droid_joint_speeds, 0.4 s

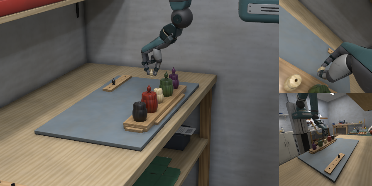R joints 8 61 125 -42 0, 491 -49 137, 0 0 -100, 99 -14 0, 3, tips 15 34 124, 16 59 126, 7 45 63. Torso joints 844. Base. Camera -90 1494 623, 36 -88 -33, -93 -37 -2

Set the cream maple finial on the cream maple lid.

[-0.16, -0.03, 0.25, -0.21, 0.00, 1.00, 0.000, 0.000, 0.000, 0.000, 0.000, 0.000, 0.000, 0.000, 0.000, 0.000, 0.000, 0.000, 0.000]
